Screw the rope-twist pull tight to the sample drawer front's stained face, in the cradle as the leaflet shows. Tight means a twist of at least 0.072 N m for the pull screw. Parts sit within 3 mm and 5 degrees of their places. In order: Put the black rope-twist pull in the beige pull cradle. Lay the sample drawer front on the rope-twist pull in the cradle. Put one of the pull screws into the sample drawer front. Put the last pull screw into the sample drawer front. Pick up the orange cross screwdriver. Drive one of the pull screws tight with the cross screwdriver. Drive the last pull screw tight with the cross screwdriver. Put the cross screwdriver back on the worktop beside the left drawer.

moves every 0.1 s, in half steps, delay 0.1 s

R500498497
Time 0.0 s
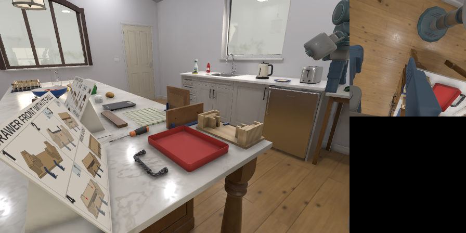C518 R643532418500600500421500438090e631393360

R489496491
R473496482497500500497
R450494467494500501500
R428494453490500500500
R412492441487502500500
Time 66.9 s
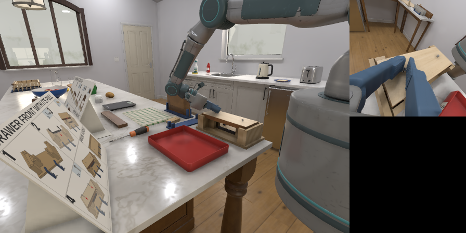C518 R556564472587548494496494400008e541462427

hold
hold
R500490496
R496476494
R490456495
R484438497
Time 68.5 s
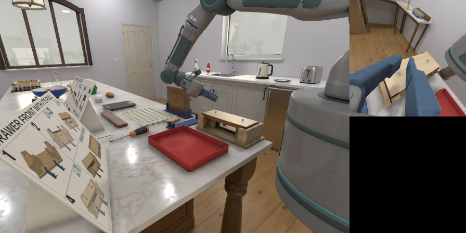C518 R551549472587549493495496400016e540452424

R447512494538536525506
R438516495543544528500
R430518495541548529504
R426518495539552529500
R425516495537554527503
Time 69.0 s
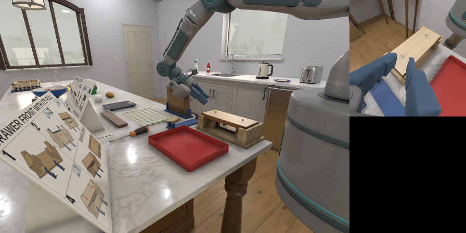C518 R537553471571569487462522410027e541450423

R424516497536556527500
R419518496533558526504
R415516496529562525500
R412516497526564524503
R410516497522564525500
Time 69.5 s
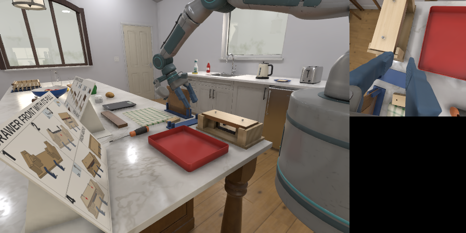C518 R516558470545587481419531451034e540450423

R407518495518564522504
R405516496516566521500
R402516496512568521503
R398514493509568522500
R396516491505568521504
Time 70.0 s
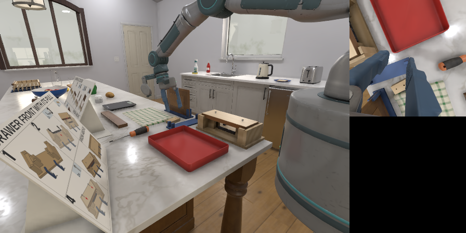C518 R491563469516596478402518510044e538455423

R390514492502568522500
R389514490498568522500
R394512489495564521500
R404512489494556519504
R426508491495542515500
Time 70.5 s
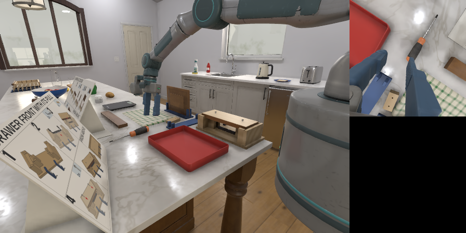C518 R462567467485596478424503564048e534464421

R450504494496528510500
R478500495498514506500
hold
hold
hold
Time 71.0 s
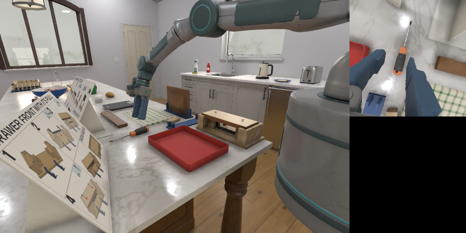C518 R450568466474594479440501580052e532469420

hold
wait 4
R506496499
hold
hold
hold
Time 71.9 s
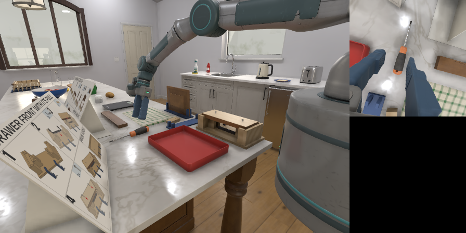C518 R451568466473594479440501580052e532469420

R507512500502500501497
R514528505502500501494
R520552510
R519564514
R514564505
R505552496500498503497
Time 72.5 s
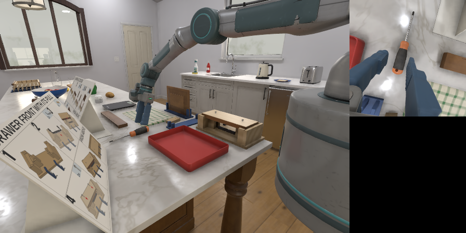C518 R453578469473594479440500580046e533477421

R500538490
R498528489
R499512492
hold
hold
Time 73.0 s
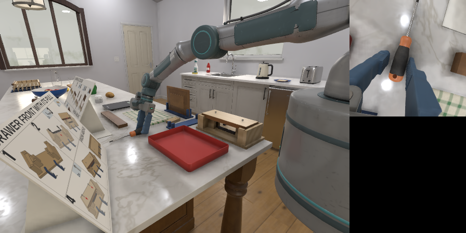C518 R453588468472594479439499579043e533487421

R504500495500502500460
R504500495500502500460
R504500495500500500460
hold
hold
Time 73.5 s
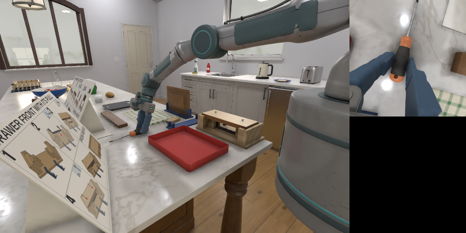C518 R453588468473594480439499579033e533487421

hold
R504480495
R505458496500498500500
R510422497502488504500
R520404493504476505500
R536402488508456509500
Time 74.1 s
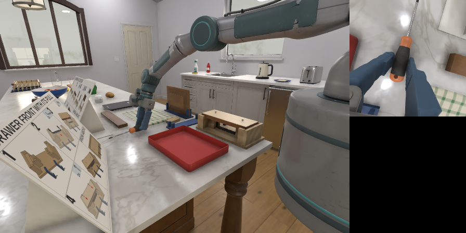C518 R453581467473594479437498577033e533478421

R550418481510438512500
R555434480513430518500
R553446481513430520500
R551454482514430520500
R549458482515430520500
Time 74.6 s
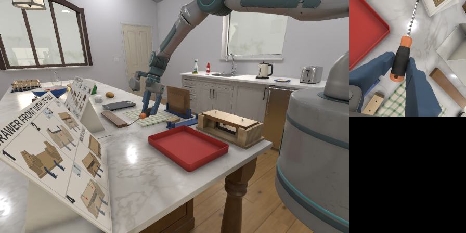C518 R464562464472593476408481535033e538451421

R549462481518430521500
R549466482519430521500
R548470481518432522500
R545472482519432523500
R545474483519432522500
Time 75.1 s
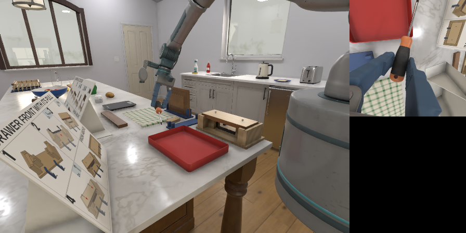C518 R476553460470592473412463472033e545435420

R546474481520432522500
R545478480523432523500
R544480481524432524500
R542480482523434523500
R541482482523434523500
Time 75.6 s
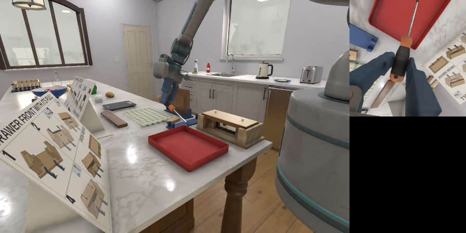C518 R487548455467590473454459421033e552424418

R542488481525434523500
R542492480525434523500
R541494481525434521500
R540498480526434522500
R539504482525436521500
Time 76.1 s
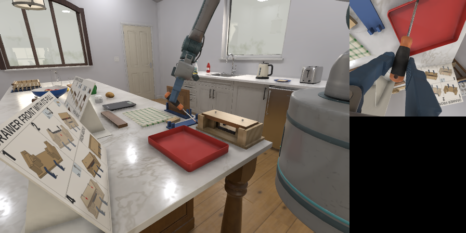C518 R498546451464589473515477404033e558417417

R536506482523442519500
R528506486517454512500
R519504489512470508500
R510502495507484504500
hold
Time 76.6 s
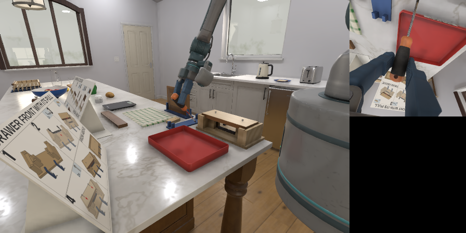C518 R505548448464589472558498419032e561415417

hold
hold
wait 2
R500498497
R497498498
hold
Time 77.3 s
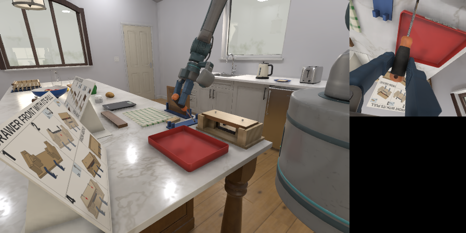C518 R506548447464589472560500420032e561415417

hold
hold
R517504507502500501500
R531508518503500500500
R543504529505500496500
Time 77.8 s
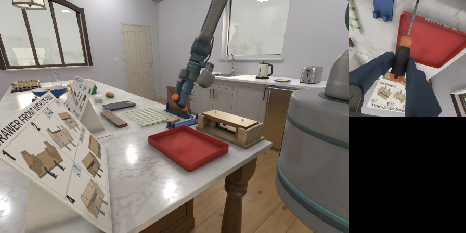C518 R507549449464589473560500420032e562415417

R548492533508498489500
R548476533513498482500
R546464532518500476500
R546460532520500473500
R551462536522500471500
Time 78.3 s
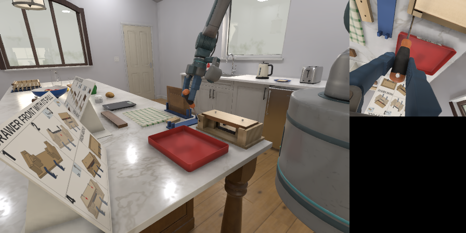C518 R518544457475595481561501420032e566412417

R554466538522500471500
R554472538522500471500
R548478533520500473500
R538484526518500476500
R522490514
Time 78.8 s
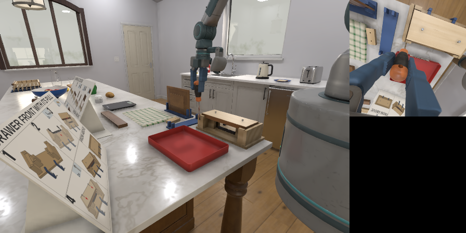C518 R531538467496600497561501421031e568406411

R512496504506500492500
R506498499
hold
hold
R507496500
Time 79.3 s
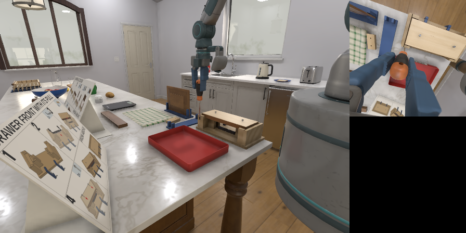C518 R532537468500600501561501421031e568405411

R512494504
R507482500
R501464496
R499436494502498497500
R508418496500492497500
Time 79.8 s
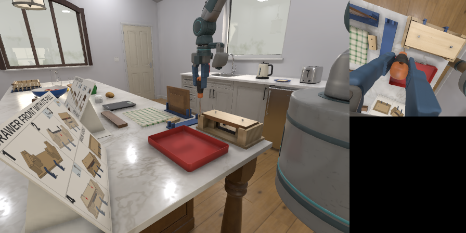C518 R533533468501600501561501421031e569403409

R540438503498470499500
R575472511497446500500
R594500515497436500500
R590506515499438498500
R569506509501452497500
